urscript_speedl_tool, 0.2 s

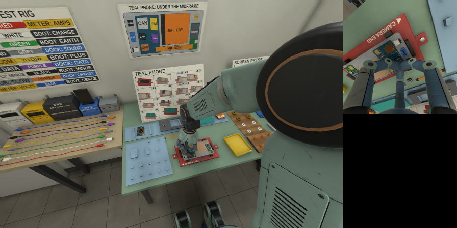R 76 573 325, 0 100 0, -69 0 72, 0, tips 0 -8 133, 7 4 133, -6 4 133. Base. Head -14 46. Camera 1397, 0 72 70, 100 0 0

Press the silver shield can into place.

speedl(in_tool([0.000, 0.000, 0.032, 0.00, 0.00, 0.00]), a=5)
rq_move(255)
set_thumb([0.000, 0.019, -0.019])
set_index([-0.016, -0.011, -0.026])
set_middle([0.019, -0.011, -0.020])
set_base([0.000, 0.000, 0.00])
set_head([0.00, 0.00])
